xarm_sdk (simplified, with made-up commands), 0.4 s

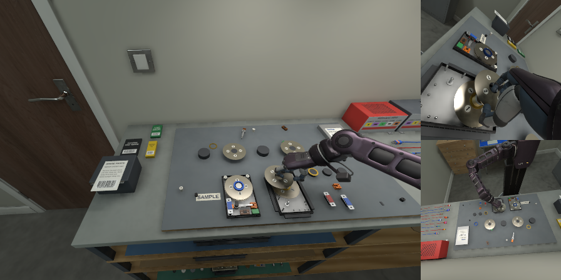R 452 -277 889, 0 0 -100, 32 95 0, 17, tips 14 19 91, 14 59 92, 5 38 52, -8 35 47, -18 35 43. Base. Camera 134 -7 1369, 73 -3 -68, -5 -100 0
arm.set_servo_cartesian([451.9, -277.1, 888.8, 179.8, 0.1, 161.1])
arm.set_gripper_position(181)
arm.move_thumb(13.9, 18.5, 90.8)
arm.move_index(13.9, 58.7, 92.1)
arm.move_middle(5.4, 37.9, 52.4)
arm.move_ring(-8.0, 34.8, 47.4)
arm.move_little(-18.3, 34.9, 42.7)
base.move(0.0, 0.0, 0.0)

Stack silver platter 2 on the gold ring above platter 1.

arm.set_servo_cartesian([438.9, -304.2, 876.3, 180.0, 0.2, 165.3])
arm.set_gripper_position(22)
arm.move_thumb(13.8, 24.8, 88.5)
arm.move_index(15.2, 51.4, 88.8)
arm.move_ring(-9.0, 35.7, 46.4)
arm.move_little(-17.9, 34.4, 43.0)
